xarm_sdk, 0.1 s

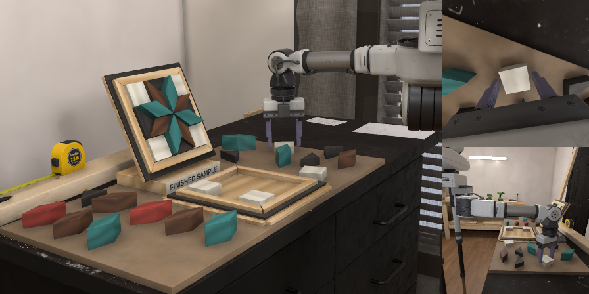R 746 -331 42, -1 0 -100, -85 -53 1, 68. Base. Camera -95 1076 460, 58 -77 -25, -80 -59 -4
arm.set_servo_cartesian([746.2, -331.0, 42.2, 179.5, 0.1, -58.2])
arm.set_gripper_position(526)
base.move(0.0, 0.0, 0.0)

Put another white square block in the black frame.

arm.set_servo_cartesian([746.2, -331.0, 42.5, 179.5, 0.1, -58.2])
arm.set_gripper_position(372)
